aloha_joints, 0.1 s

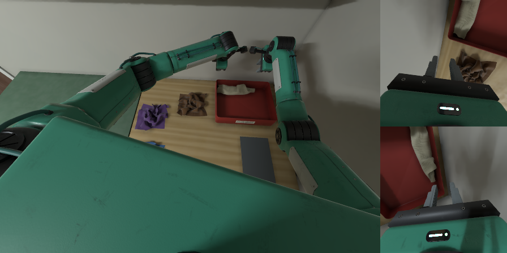R joints 53 0 -18 51 15 -74 -90, 863 -132 247, 45 13 -88, 85 23 47, 30. L joints 66 11 -71 61 37 -77 -26, 808 78 248, 45 13 -89, -86 -23 -46, 30. Torso joints 823. Base. Head 18 62. Camera 126 13 813, 44 15 -89, 31 -95 -1
[1.149, 0.196, -1.237, 1.072, 0.653, -1.351, -0.453, 0.28, 0.931, -0.008, -0.316, 0.883, 0.256, -1.288, -1.579, 0.28, 0.823, 0.000, 0.000, 0.000, 0.314, 1.082]

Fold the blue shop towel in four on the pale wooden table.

[1.148, 0.199, -1.236, 1.078, 0.652, -1.352, -0.452, 0.28, 0.930, -0.009, -0.317, 0.889, 0.254, -1.290, -1.576, 0.28, 0.823, -0.034, 0.029, 0.043, 0.313, 1.083]
